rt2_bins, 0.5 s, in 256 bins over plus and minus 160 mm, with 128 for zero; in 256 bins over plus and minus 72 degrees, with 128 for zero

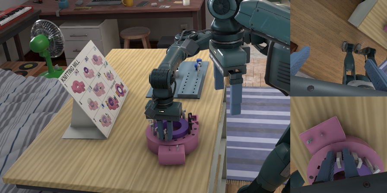R 490 -21 75, 1 1 -100, 92 -40 0, 18. L 387 331 388, 0 0 -100, 0 -100 0, 110. Base. Camera 608 1077 800, -5 -89 -46, -99 11 -10

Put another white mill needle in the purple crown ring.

0 125 124 157 128 128 129 213 128 128 128 128 128 128 0 128 128 128
